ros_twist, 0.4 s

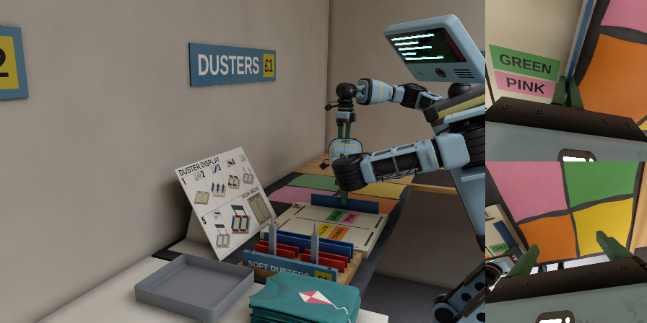R 543 -290 253, 0 1 -100, 0 -100 -1, 110. L 463 -14 58, 1 1 -100, 1 -100 -1, 6. Base. Camera 80 1514 551, 46 -86 -21, -88 -47 -1

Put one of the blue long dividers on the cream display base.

right_twist: {linear: {x: 0.000, y: 0.000, z: 0.000}, angular: {x: 0.00, y: 0.00, z: 0.00}}
right_gripper: {position: 0.110}
left_twist: {linear: {x: -0.001, y: 0.001, z: 0.013}, angular: {x: 0.00, y: -0.01, z: -0.01}}
left_gripper: {position: 0.000}
cmd_vel: {linear: {x: 0.000, y: 0.000}, angular: {z: 0.000}}
